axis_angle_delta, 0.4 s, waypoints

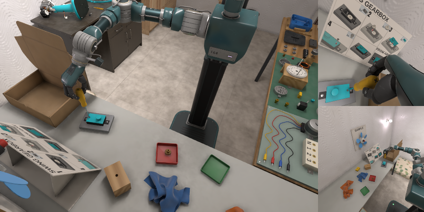R 548 -512 997, -3 3 -100, 94 -35 -4, 22, tips 16 26 124, 24 63 125, 7 64 126, -10 43 56, -22 42 51. Base. Camera 1000 -4 1645, -62 -20 -76, -36 93 5

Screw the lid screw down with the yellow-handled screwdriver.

position: -0.2 -0.1 -0.7; rotation: -0.01 -0.04 -1.00 13.3; gripper: 0.7; thumb: 0.2 2.1 -0.6; index: -0.2 -1.1 -0.4; middle: -0.1 -1.0 -0.4; ring: 0.0 0.0 0.1; little: 0.1 -0.1 0.1
base: 0.0 0.0 0.0
